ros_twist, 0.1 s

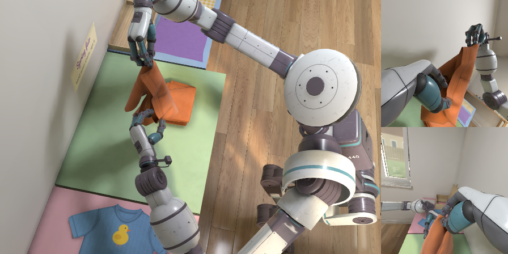R 730 -24 1280, -33 36 -87, 31 91 26, 0, tips 22 54 150, 31 70 154, 6 69 152. L 691 64 1067, -23 -94 -27, -90 31 -32, 33, tips 21 -32 153, 30 -85 155, 6 -85 155. Base. Camera 481 874 2389, 5 -52 -85, -98 -19 6

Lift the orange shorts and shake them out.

right_twist: {linear: {x: 0.000, y: 0.000, z: 0.000}, angular: {x: 0.00, y: 0.00, z: 0.00}}
right_gripper: {position: 0.000}
right_thumb: {thumb_x: 0.000, thumb_y: 0.000, thumb_z: 0.000}
right_index: {index_x: 0.000, index_y: 0.000, index_z: 0.000}
right_middle: {middle_x: 0.000, middle_y: 0.000, middle_z: 0.000}
left_twist: {linear: {x: 0.006, y: 0.023, z: 0.003}, angular: {x: 0.00, y: 0.00, z: 0.00}}
left_gripper: {position: 0.036}
left_thumb: {thumb_x: 0.000, thumb_y: 0.000, thumb_z: 0.000}
left_index: {index_x: 0.000, index_y: -0.016, index_z: 0.000}
left_middle: {middle_x: 0.000, middle_y: -0.016, middle_z: 0.000}
cmd_vel: {linear: {x: 0.000, y: 0.000}, angular: {z: 0.00}}
